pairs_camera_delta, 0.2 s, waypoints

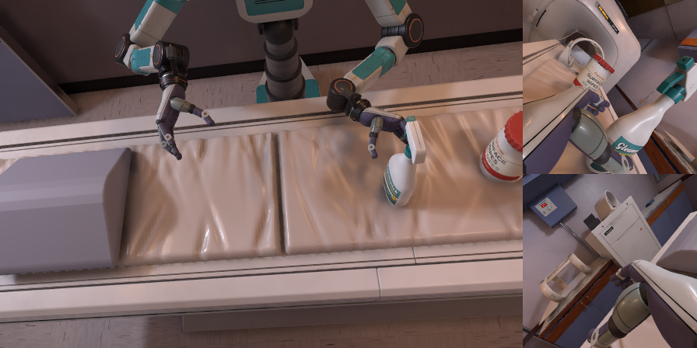R -158 -85 893, 71 67 -19, -70 70 -14, 89, tips 15 -4 122, 21 99 120, 4 100 123, -12 101 120, -28 98 100. L 341 -61 992, 11 93 -34, -98 17 14, 92, tips 15 6 122, 21 -100 120, 4 -102 123, -12 -102 120, -28 -99 100. Camera 1800, -13 -42 -90

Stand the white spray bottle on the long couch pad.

R: position x=+0 y=+0 z=+0 grip=-1 thumb thumb_x=+0 thumb_y=+0 thumb_z=+0 index index_x=+0 index_y=-1 index_z=+0 middle middle_x=+0 middle_y=+0 middle_z=+0 ring ring_x=+0 ring_y=-1 ring_z=+0 | L: position x=+3 y=+30 z=-9 rotation rx=+0.2 ry=+0.1 rz=+0.2 grip=-1 thumb thumb_x=+0 thumb_y=+0 thumb_z=+1 index index_x=+0 index_y=+0 index_z=+0 middle middle_x=+0 middle_y=+0 middle_z=+0 ring ring_x=+0 ring_y=+0 ring_z=+0 little little_x=+0 little_y=+0 little_z=+0
